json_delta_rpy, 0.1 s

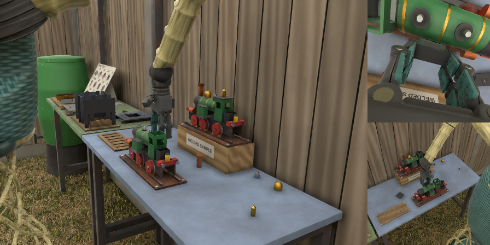R 640 -46 130, 0 0 -100, 29 96 0, 49. Base. Camera -166 -903 484, 71 65 -26, 68 -73 2

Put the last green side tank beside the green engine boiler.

{"arm": {"position": {"x": 0.0, "y": -0.1, "z": -2.1}, "grip": 0.34}}
